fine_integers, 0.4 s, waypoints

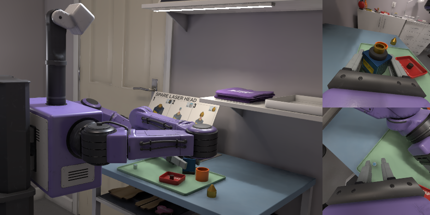R 416 40 72, 31 48 -82, 84 -54 0, 30. L 571 -105 46, 6 -98 -20, -100 -6 0, 70. Base. Camera -434 -1113 499, 63 76 -16, 77 -63 5
41551,3984,7248,-24163,-13155,-7654,3003,57066,-10473,4641,14023,-13236,11516,7009,0,0,0

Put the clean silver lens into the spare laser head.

41141,5528,5928,-23910,-13217,-7734,3003,57056,-10502,4616,14041,-13247,11494,6037,4,0,0
